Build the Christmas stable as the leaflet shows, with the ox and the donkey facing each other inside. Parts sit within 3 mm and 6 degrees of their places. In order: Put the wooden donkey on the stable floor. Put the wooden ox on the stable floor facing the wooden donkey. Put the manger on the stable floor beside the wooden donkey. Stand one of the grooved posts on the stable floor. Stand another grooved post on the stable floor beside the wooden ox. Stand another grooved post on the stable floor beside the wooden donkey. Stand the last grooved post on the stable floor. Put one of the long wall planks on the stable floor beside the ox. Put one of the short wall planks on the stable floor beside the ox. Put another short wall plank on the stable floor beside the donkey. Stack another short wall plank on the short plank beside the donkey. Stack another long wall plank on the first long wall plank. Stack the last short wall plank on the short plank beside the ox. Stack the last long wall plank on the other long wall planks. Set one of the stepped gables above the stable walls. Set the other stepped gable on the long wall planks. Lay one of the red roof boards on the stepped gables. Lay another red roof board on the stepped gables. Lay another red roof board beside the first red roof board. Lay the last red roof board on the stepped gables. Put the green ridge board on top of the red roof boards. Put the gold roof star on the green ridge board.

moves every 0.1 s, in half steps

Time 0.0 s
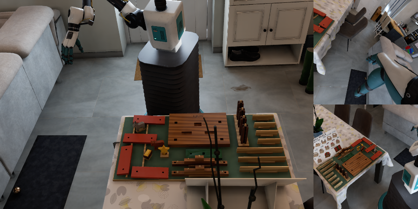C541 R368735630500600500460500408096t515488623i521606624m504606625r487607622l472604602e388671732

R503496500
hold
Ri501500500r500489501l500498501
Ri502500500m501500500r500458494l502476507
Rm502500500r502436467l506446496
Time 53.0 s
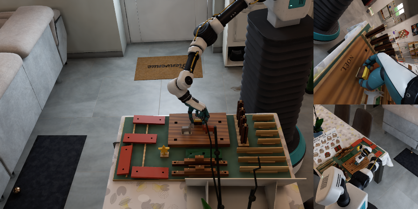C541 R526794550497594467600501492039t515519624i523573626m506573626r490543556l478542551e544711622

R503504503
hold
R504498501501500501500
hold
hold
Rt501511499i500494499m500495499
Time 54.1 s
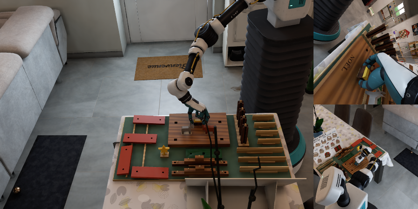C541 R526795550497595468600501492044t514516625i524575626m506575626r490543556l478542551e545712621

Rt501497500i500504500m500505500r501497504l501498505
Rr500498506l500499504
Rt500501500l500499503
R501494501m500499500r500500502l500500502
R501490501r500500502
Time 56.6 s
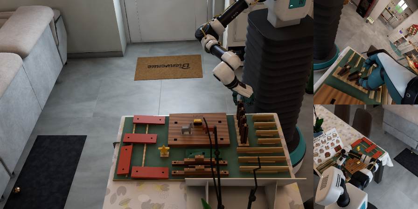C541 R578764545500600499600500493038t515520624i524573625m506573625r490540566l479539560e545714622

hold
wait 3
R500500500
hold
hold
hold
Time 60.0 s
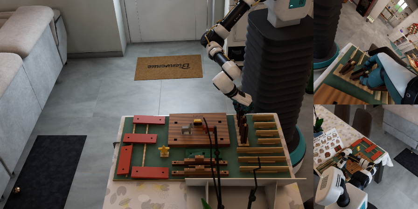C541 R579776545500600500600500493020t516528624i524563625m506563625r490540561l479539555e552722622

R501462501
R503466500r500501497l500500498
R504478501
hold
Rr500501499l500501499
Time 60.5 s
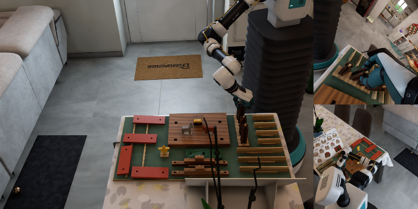C541 R579770545500600500600500493020t516528624i524563625m506563625r490541557l479540552e549718622

hold
hold
R496470502r499501499l500501499
R486444504
R464434510
R446446518
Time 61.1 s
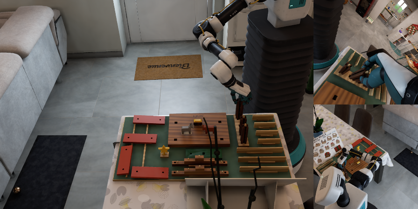C541 R574761546500600499600500493020t516528624i524563625m506563625r490542556l478541551e542710623

R421470525
R409494528499502499500
R418524525497502500500
R440544518
R468552511
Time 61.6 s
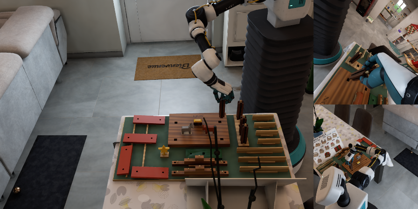C541 R555765551500600498600500492020t516528624i524563625m506563625r490542556l478541551e533691626

R487544505
R499526501
R501510501
hold
hold
R503498500
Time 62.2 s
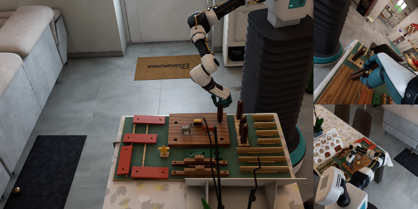C541 R554770552500600498600500492020t516528624i524563625m506563625r490542556l478541551e536699627

R504500501500502503500
R504502501
R501504501
R503510500
R503514500
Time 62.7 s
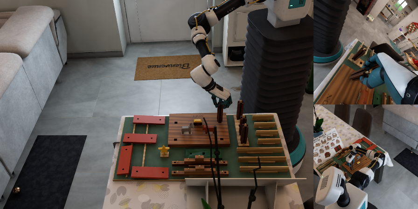C541 R554771551499600498600501491020t516528624i524563625m506563625r490542556l478541551e537700627

R501518501
R500518503
R501510501
R503500500500500500500
R503496500
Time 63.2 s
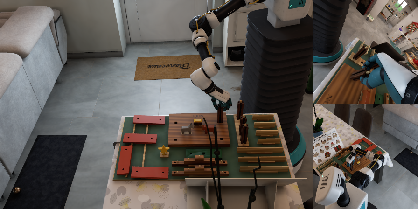C541 R554775551499600498600501491020t515528624i524563625m506562625r490542556l478541551e538704627

hold
hold
Rt501508498i499497499m500495498
Rt500501500i500499500m500499500
R501496501t500498500i500502500m500502500
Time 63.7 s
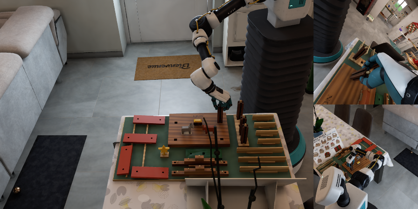C541 R554775551499600498600500491022t515526624i524563625m507563625r490542556l478541551e538704627

Rt500496500i500504500m500505500
Rt500495500i500507500m500508500r500499502l500499501
Rl501497503
Rt500499500r500499506l501499505
Rm500501500r500499504l501499504
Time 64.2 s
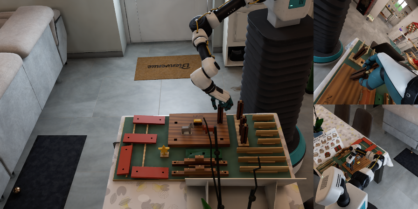C541 R554775551499600498600501491034t515522624i524570625m507571625r490541560l479539555e538704627

hold
Rr500500502l500500502
R501482501r500500502l500500502
R501458501r500500502
R503436500r500500502l500500502
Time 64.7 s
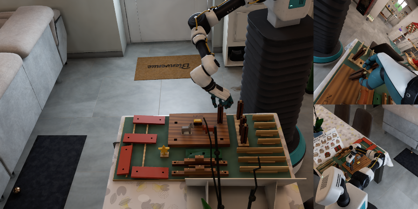C541 R554770551499600498600501491034t515522624i524570625m507571625r490540564l478539558e536700627

R504422501r500500502
R513422495497500500500r500500502
R523426483496500499500
R542442468493498499500t500498500i500503500m500502500
R560458452490498499500
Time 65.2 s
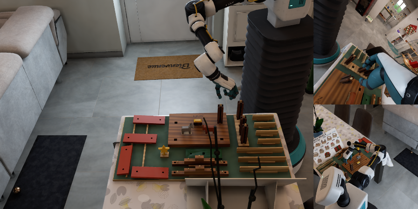C541 R560753547499600494600500492035t515522624i524572625m507572625r490540566l478539559e532682624

R574480443486498501500
R580502435483498501500
R575522441486498501500
R560542455489498501500
R537548471
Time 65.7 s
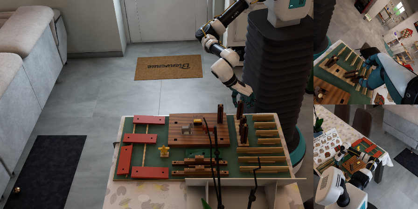C541 R576758533499599484600500494038t515521624i524573625m507573625r490540566l478539559e546712618

R519548488
R506532497
R501518501
hold
hold
hold
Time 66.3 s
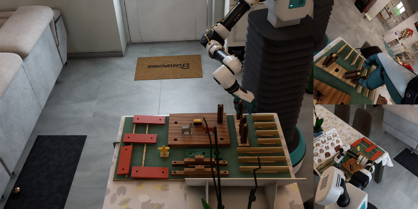C541 R578764531499599483600500493038t515521624i524573625m507573625r490540566l478539559e552719617

R504510501497498500500
R504526501
R504540501
R501544501
R503542500
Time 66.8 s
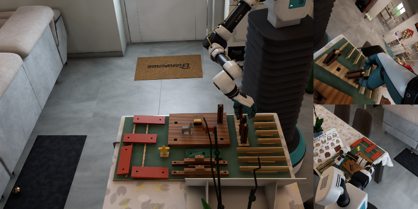C541 R578771531499598482600500494038t515521624i524573625m507573625r490540566l478539559e555723617

R501536501499500501500
R501522501
hold
hold
Rt500505500i500495500m500495500
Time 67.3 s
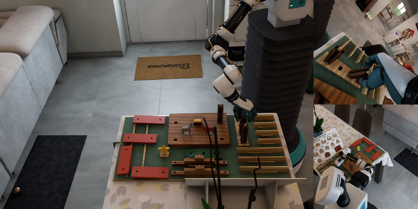C541 R578777531499598481600500494038t515521624i524573625m507573625r490540566l478539559e558726617

hold
Rt500505500i500495500m500495500
Rt500504500i500495500m500495500
Rt500504500i500495500m500495500
Rt500504500i500495500m500495500
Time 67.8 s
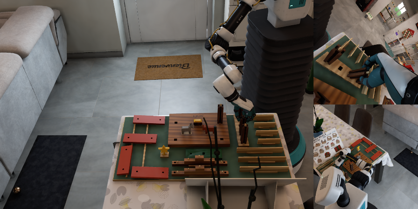C541 R578777531499598481600500494024t515527624i524566625m507566625r490540566l478539559e557726617

Rt500499500i500495500m500499500
Rt500506499i500498499m500498499
Rt501513496i499496498m499495497r500500497l501501498
Rt502519495i499494498m499493497
Ri499493498r500500497l501501497
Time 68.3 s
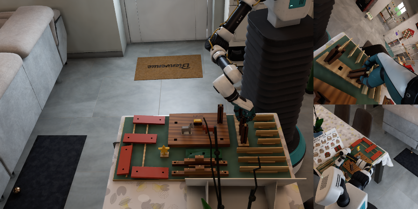C541 R578777531499598481600500494021t515529624i524565625m506564625r490540563l479540557e557726617

R503494500i499492498m500492497r500500497
R503492500i499491497l500500498
R504480501t501515495r500500497l500500498
R503468503
R501462501t501516495r500501497l500501498
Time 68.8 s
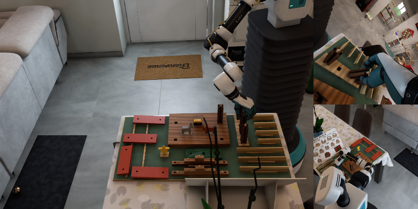C541 R578774531499598481600500494020t515529624i524564625m506564625r490540560l479540554e556724617

R501468501
R501478501
Ri498492498r500501498l500501498
hold
hold
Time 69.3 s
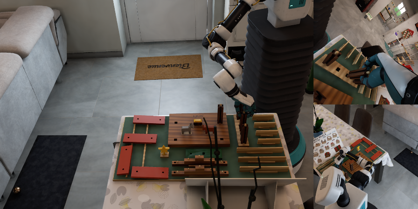C541 R578770531499598481600500494020t515529624i523564625m506564625r490542557l478542552e554722617

R500474500r500501499l500500499
R493452499
R477440493
R461446486500502500500
R441462479
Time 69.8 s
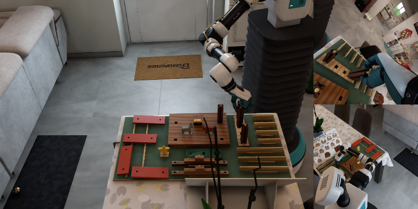C541 R572759529499598481600500494020t515529624i523564625m506564625r490542556l478542551e549716616

R424478474500504500500
R421498471
R425514472499504501500
R444534481
R460546488500502503500
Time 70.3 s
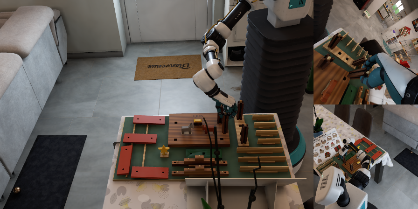C541 R554763523498598481600500491020t515529624i523564625m506564625r490542556l478542551e552713608

R480546495
R493536499
R499520501
R501506501
hold
hold
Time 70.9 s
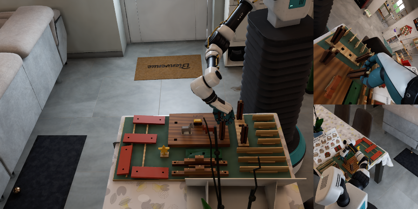C541 R552770522498598481600501491020t515529624i523564625m506564625r490542556l478542551e556715604

hold
hold
R503494503
hold
hold
R502496504
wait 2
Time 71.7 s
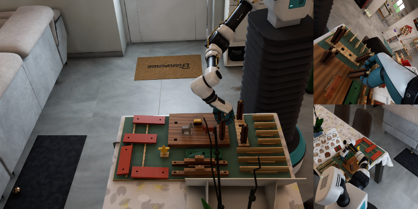C541 R552770522497598481600501491020t515529624i523564625m506564625r490542556l478542551e556715604

R503498503500498500500
R503498503501496499500
R504502501
R501504501
R501510501
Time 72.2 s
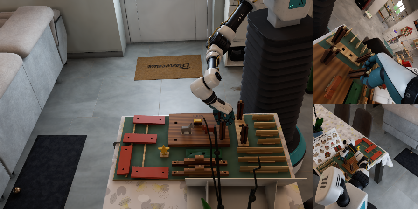C541 R552771522499598482600500492020t515529624i523564625m506564625r490542556l478542551e557715603

R501512501
R503514503
R503510503
R503504503
hold
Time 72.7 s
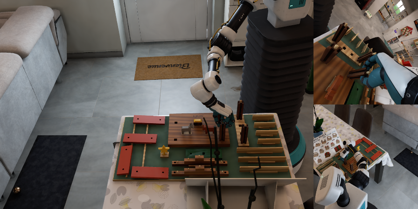C541 R552775522499598482600500492020t515529624i523564625m506564625r490542556l478542551e559716601

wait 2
Rt501512497i500494498m500494498
Rt500504499i500498499m500498499
Rt500499500i500501500m500501500
Rt500497500i499503500m500503500
Rt500495500i499505500m500505500
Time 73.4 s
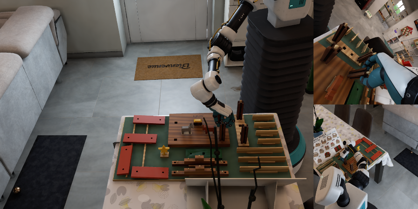C541 R552775522498598482600500492024t515527624i523566625m507566625r490542556l478542551e558716601

Ri500504500
Rm500503500r500499502l500499502
Ri501502500r500499504l500499503
Rm500501500r500497505l501498506
R503494503r500499506l501499504
